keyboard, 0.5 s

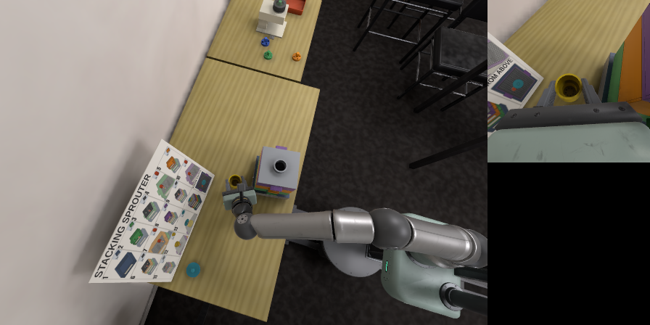R -1 836 177, -16 64 75, 98 0 21, 48. Base. Camera 906, 4 96 29, 100 -4 0

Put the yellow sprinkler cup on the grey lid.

> d3 r120 q1 x10
